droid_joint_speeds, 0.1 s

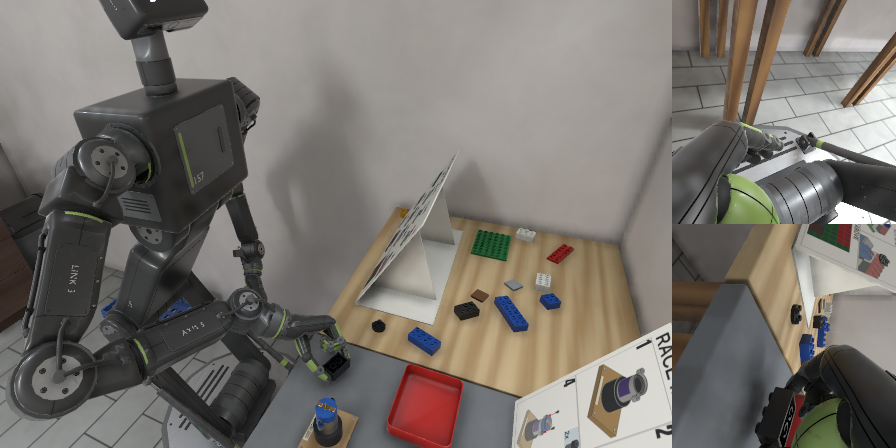R joints 30 54 -77 121 -15 -46 15, 422 -163 808, 66 -29 -69, 40 91 0, 27, tips 15 17 124, 15 74 125, 7 44 71, -10 40 63, -21 39 56. L joints -37 25 -28 68 130 -33 -81, -9 111 556, -35 -70 -63, -94 27 21, 96, tips 15 12 123, 21 -106 124, 4 -106 125, -12 -107 122, -28 -104 102. Torso joints 451. Base. Camera 621 -651 1464, -30 80 -53, 94 33 -4

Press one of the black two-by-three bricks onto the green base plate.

[0.84, 0.24, -0.28, -0.04, 2.00, 0.50, -0.66, 0.87, 0.000, 0.000, 0.000, 0.000, 0.000, 0.000, 0.000, 0.000, 0.000, 0.000, 0.000, -0.014, 0.000, 0.000, 0.000, 0.00, 0.00, 0.00, 0.00, 0.00, 0.00, 0.00, 0.00, 0.000, 0.000, 0.000, 0.000, 0.000, 0.000, 0.000, 0.000, 0.000, 0.000, 0.000, 0.000, 0.000, 0.000, 0.000, 0.000, 0.000, 0.000, 0.00]
